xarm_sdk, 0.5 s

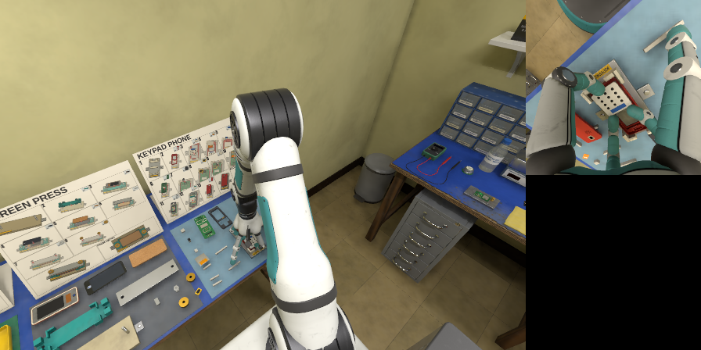R 454 -143 23, -8 -1 -100, 100 3 -8, 45, tips 0 -33 134, 102 -34 138, 17 23 132, -17 24 132, -102 -33 138. Base. Camera 9 137 850, 58 -43 -69, -60 -80 0
arm.set_servo_cartesian([454.1, -142.7, 23.0, -175.7, 0.6, 91.5])
arm.set_gripper_position(240)
arm.move_thumb(0.0, -32.7, 133.6)
arm.move_index(102.1, -33.5, 137.6)
arm.move_middle(17.3, 23.4, 132.1)
arm.move_ring(-17.1, 23.5, 132.0)
arm.move_little(-101.7, -32.7, 137.8)
base.move(0.0, 0.0, 0.0)

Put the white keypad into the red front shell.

arm.set_servo_cartesian([454.5, -142.9, 21.8, -175.7, 0.6, 91.5])
arm.set_gripper_position(228)
arm.move_thumb(0.0, -31.1, 133.0)
arm.move_index(102.0, -33.1, 137.2)
arm.move_middle(17.1, 22.2, 131.7)
arm.move_ring(-17.1, 22.5, 132.0)
arm.move_little(-102.3, -32.9, 137.9)
